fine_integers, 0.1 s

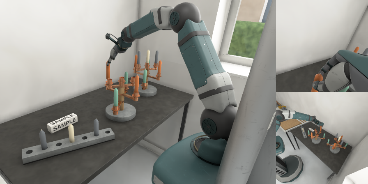R 765 -40 1052, 29 37 -88, 79 -62 0, 7, tips 15 31 124, 16 61 125, 7 45 62. Base. Camera -144 509 1342, 69 -60 -40, -63 -77 7
76529,-4024,105243,-25679,-12524,-6385,741,1547,3071,12427,1572,6138,12517,678,4487,6221,0,0,0

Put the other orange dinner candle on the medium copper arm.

76323,-3953,104932,-25701,-12521,-6376,0,1701,4284,12110,1752,4926,12133,678,4490,6212,-22,0,-6
